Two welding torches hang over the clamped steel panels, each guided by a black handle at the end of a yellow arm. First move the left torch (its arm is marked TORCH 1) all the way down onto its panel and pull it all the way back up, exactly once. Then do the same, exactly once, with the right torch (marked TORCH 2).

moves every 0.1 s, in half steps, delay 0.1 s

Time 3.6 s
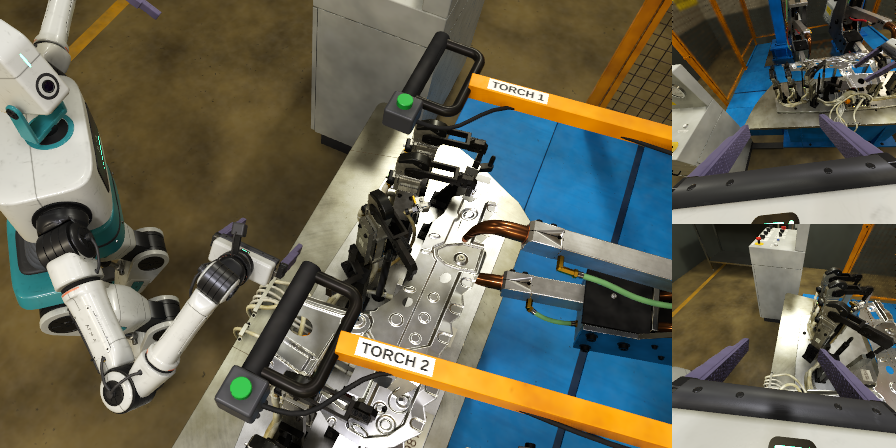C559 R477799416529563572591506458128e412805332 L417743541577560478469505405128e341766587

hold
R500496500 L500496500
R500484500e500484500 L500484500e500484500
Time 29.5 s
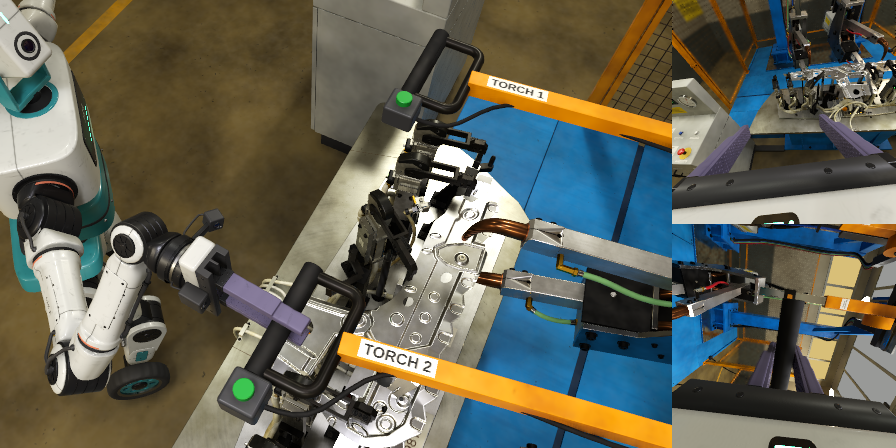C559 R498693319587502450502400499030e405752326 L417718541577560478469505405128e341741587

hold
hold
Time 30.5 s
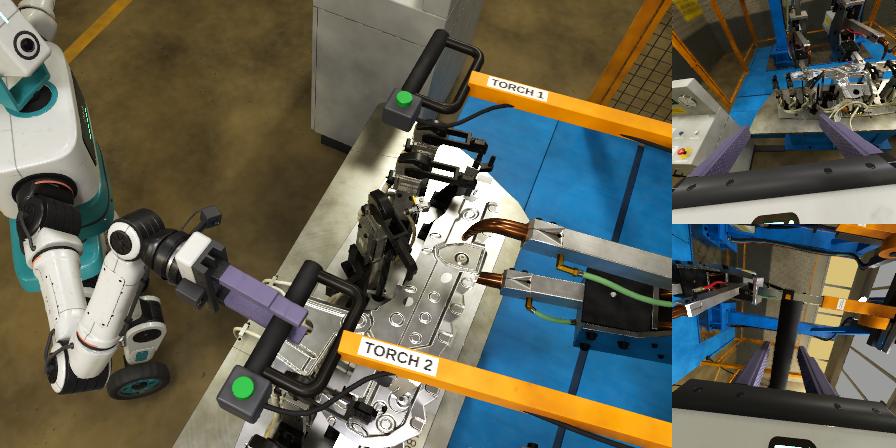C559 R497691320587501450501400500062e406752326 L417718541577560478469505405128e341741587

R477508512
R456504524
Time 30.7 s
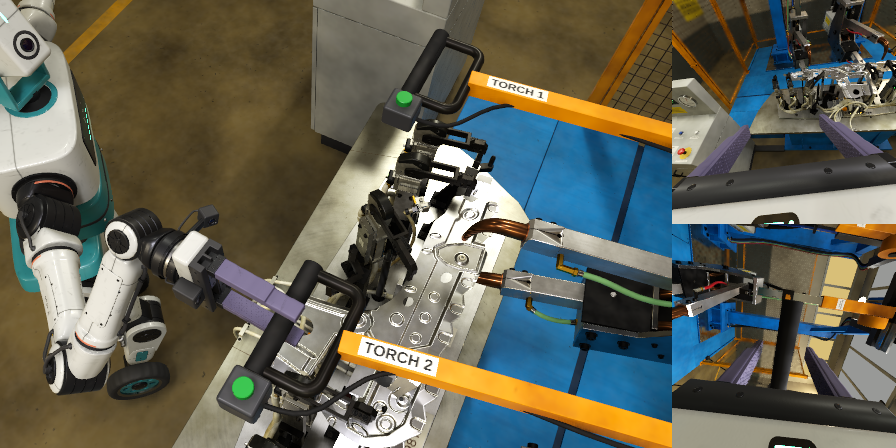C559 R496691320587501450501400500080e405752326 L417718541577560478469505405128e341741587

R433500540
R417500549
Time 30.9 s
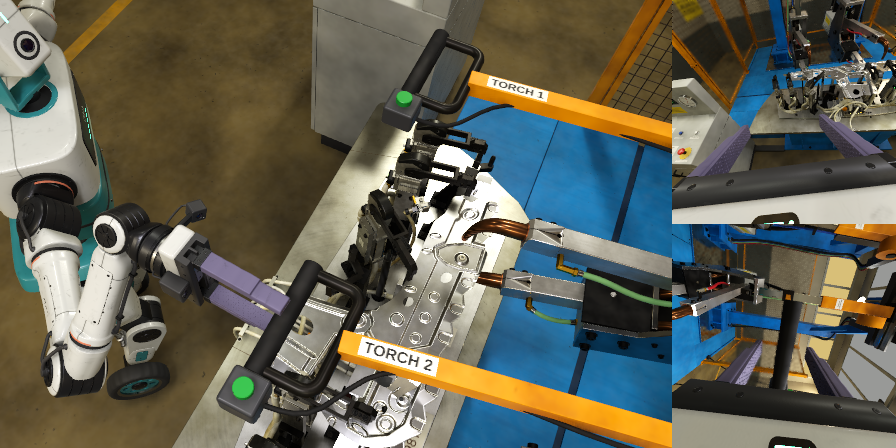C559 R490691324587500450501400500080e404753325 L417718541577560478469505405128e341741587

R409500553
R411500550
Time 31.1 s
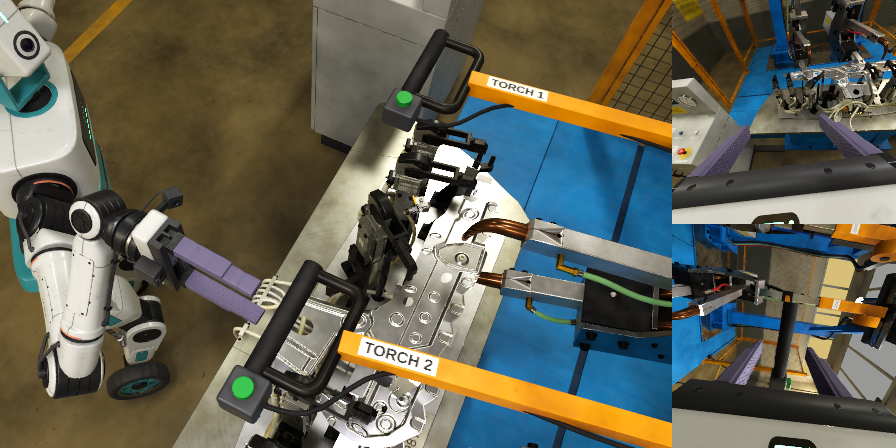C559 R480691329587500450500400501080e403753325 L417718541577560478469505405128e341741587

R427500543
R446502532
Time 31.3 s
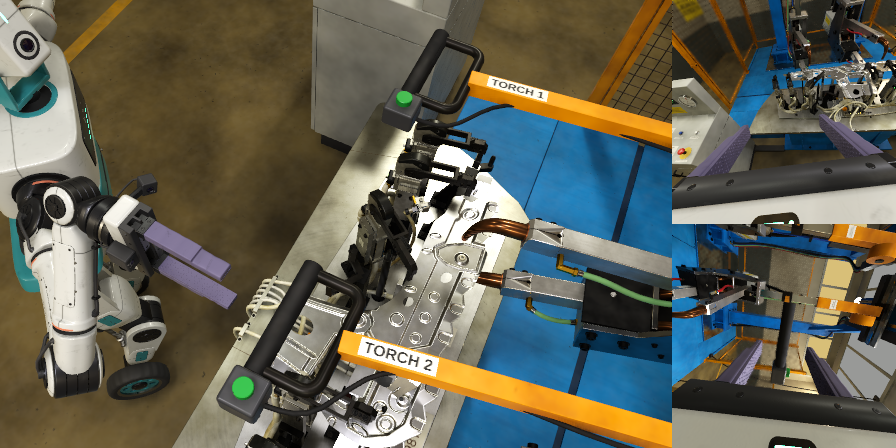C559 R470691335587500450500400501080e403753325 L417718541577560478469505405128e341741587

R470500517
hold
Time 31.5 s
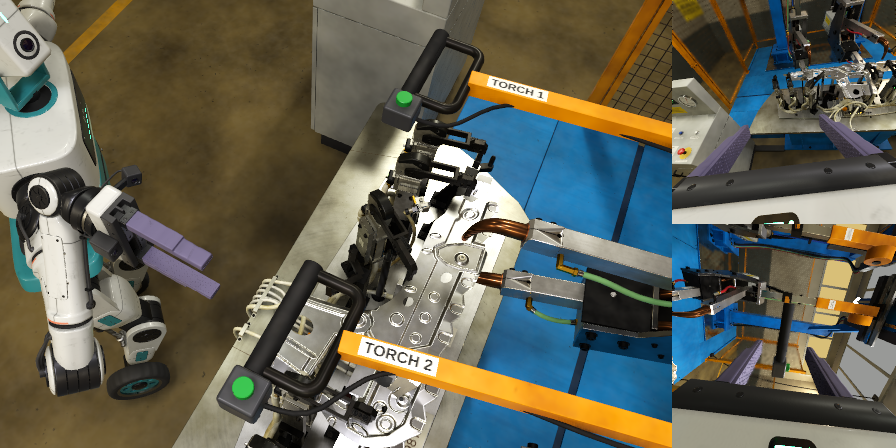C559 R465691338587500450500400500080e404751326 L417718541577560478469505405128e341741587

hold
hold
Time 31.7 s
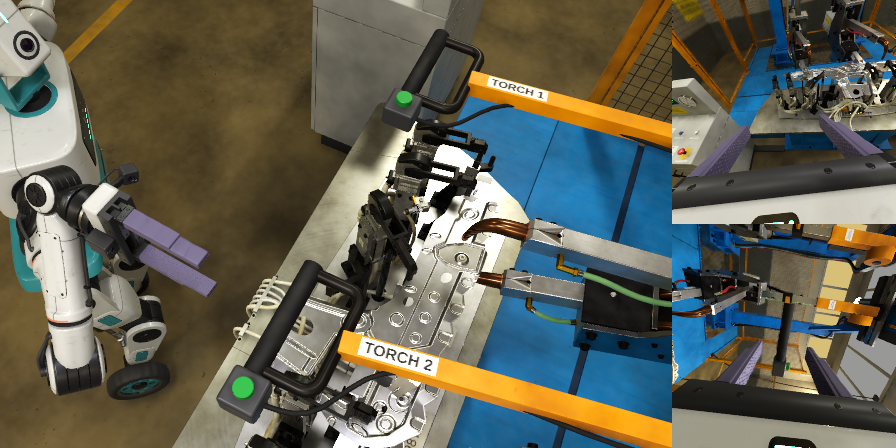C559 R465691338587501450501400500080e405751326 L417718541577560478469505405128e341741587

hold
hold
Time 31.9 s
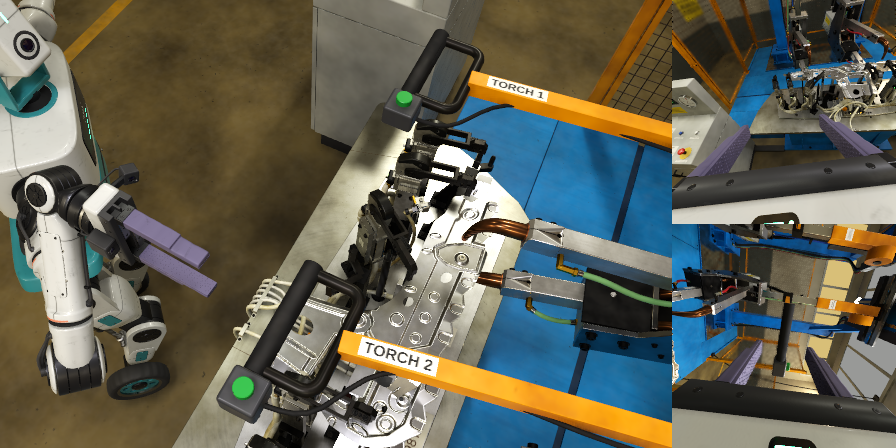C559 R465691338587501450501400500080e405750326 L417718541577560478469505405128e341741587

hold
hold
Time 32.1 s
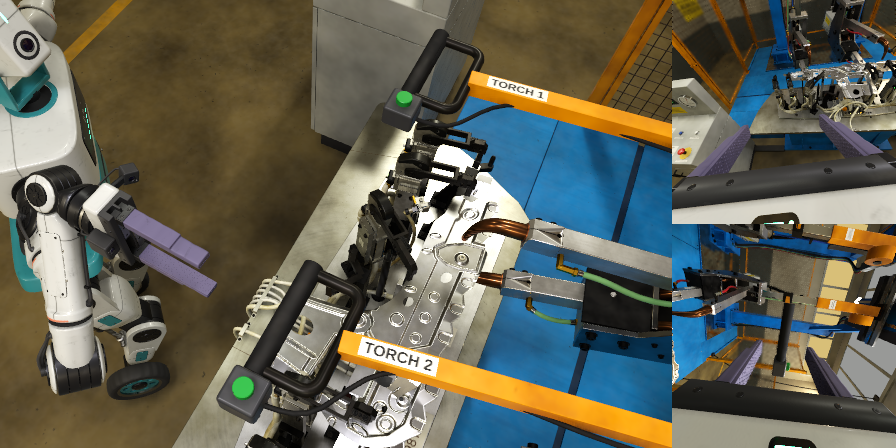C559 R465691338587501450501400500080e405750326 L417718541577560478469505405128e341741587

hold
hold
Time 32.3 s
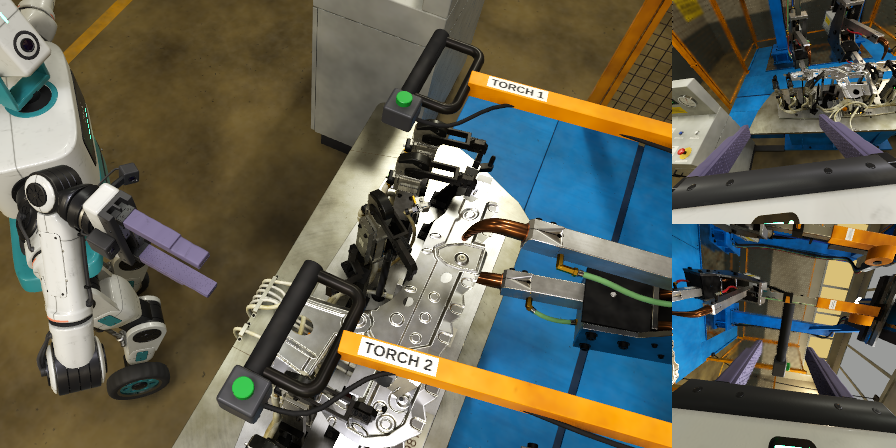C559 R465691338587501450501400500080e405750326 L417718541577560478469505405128e341741587

hold
hold
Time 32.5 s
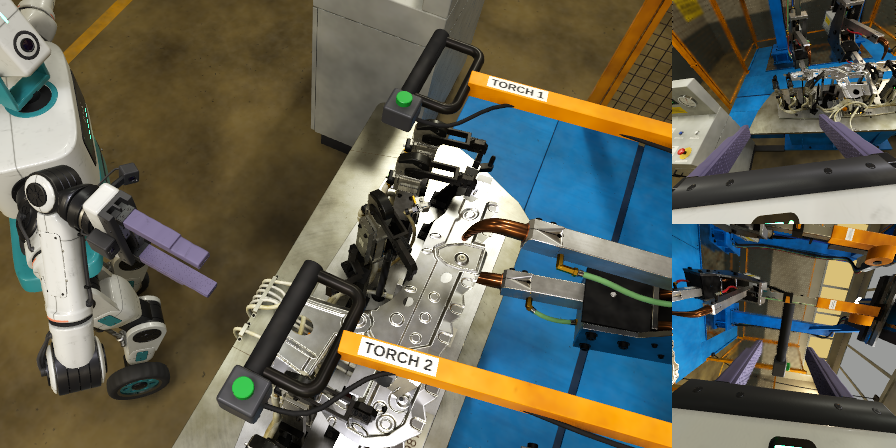C559 R465691338587501450501400500080e405750326 L417718541577560478469505405128e341741587

done
